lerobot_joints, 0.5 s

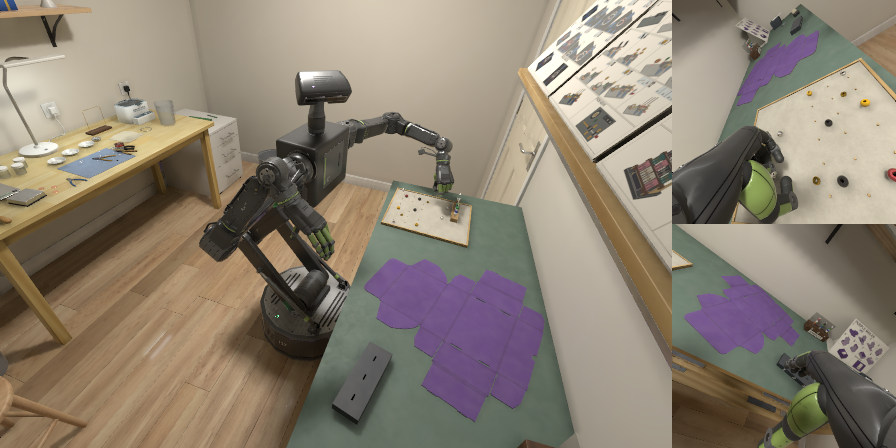R joints -26 68 83 128 94 -110 18, 255 -440 251, 0 0 -100, 100 0 0, 96, tips 15 -12 123, 21 106 124, 4 106 125, -13 107 122, -28 104 102. L joints 82 73 -86 92 116 -61 -52, 469 343 67, 1 0 -100, -46 89 0, 10, tips 17 -29 106, 17 -65 108, 6 -43 74, -10 -40 66, -21 -39 59. Torso joints 356. Base. Camera 588 -1036 835, -32 73 -60, 89 45 6
{"right_j1.pos": -25.9, "right_j2.pos": 68.3, "right_j3.pos": 82.7, "right_j4.pos": 128.5, "right_j5.pos": 93.7, "right_j6.pos": -110.2, "right_j7.pos": 18.1, "right_grip.pos": 100, "right_thumb_x.pos": 14.9, "right_thumb_y.pos": -12.0, "right_thumb_z.pos": 123.1, "right_index_x.pos": 21.1, "right_index_y.pos": 105.7, "right_index_z.pos": 124.2, "right_middle_x.pos": 3.9, "right_middle_y.pos": 106.3, "right_middle_z.pos": 125.3, "right_ring_x.pos": -12.5, "right_ring_y.pos": 106.7, "right_ring_z.pos": 121.6, "right_little_x.pos": -28.2, "right_little_y.pos": 104.4, "right_little_z.pos": 102.2, "left_j1.pos": 82.1, "left_j2.pos": 73.3, "left_j3.pos": -85.9, "left_j4.pos": 92.2, "left_j5.pos": 115.7, "left_j6.pos": -60.8, "left_j7.pos": -52.1, "left_grip.pos": 11, "left_thumb_x.pos": 17.2, "left_thumb_y.pos": -28.7, "left_thumb_z.pos": 106.2, "left_index_x.pos": 17.5, "left_index_y.pos": -64.9, "left_index_z.pos": 107.7, "left_middle_x.pos": 6.2, "left_middle_y.pos": -43.4, "left_middle_z.pos": 73.6, "left_ring_x.pos": -9.7, "left_ring_y.pos": -40.2, "left_ring_z.pos": 65.7, "left_little_x.pos": -20.9, "left_little_y.pos": -39.2, "left_little_z.pos": 59.1, "t1.pos": 356.4, "forward.pos": 0.0, "left.pos": 0.0, "turn_left.pos": 0.0}

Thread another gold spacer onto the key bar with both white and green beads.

{"right_j1.pos": -25.9, "right_j2.pos": 68.3, "right_j3.pos": 82.7, "right_j4.pos": 128.5, "right_j5.pos": 93.6, "right_j6.pos": -110.2, "right_j7.pos": 18.1, "right_grip.pos": 100, "right_thumb_x.pos": 14.9, "right_thumb_y.pos": -12.0, "right_thumb_z.pos": 123.1, "right_index_x.pos": 21.1, "right_index_y.pos": 105.6, "right_index_z.pos": 124.3, "right_middle_x.pos": 3.9, "right_middle_y.pos": 106.3, "right_middle_z.pos": 125.3, "right_ring_x.pos": -12.6, "right_ring_y.pos": 106.7, "right_ring_z.pos": 121.6, "right_little_x.pos": -28.2, "right_little_y.pos": 104.3, "right_little_z.pos": 102.2, "left_j1.pos": 79.3, "left_j2.pos": 74.3, "left_j3.pos": -85.2, "left_j4.pos": 91.9, "left_j5.pos": 119.8, "left_j6.pos": -65.5, "left_j7.pos": -64.5, "left_grip.pos": 12, "left_thumb_x.pos": 17.2, "left_thumb_y.pos": -29.0, "left_thumb_z.pos": 105.9, "left_index_x.pos": 16.9, "left_index_y.pos": -66.0, "left_index_z.pos": 108.2, "left_middle_x.pos": 6.1, "left_middle_y.pos": -43.5, "left_middle_z.pos": 74.5, "left_ring_x.pos": -9.8, "left_ring_y.pos": -40.8, "left_ring_z.pos": 65.5, "left_little_x.pos": -21.0, "left_little_y.pos": -39.3, "left_little_z.pos": 59.7, "t1.pos": 356.4, "forward.pos": -0.2, "left.pos": 0.1, "turn_left.pos": 0.0}
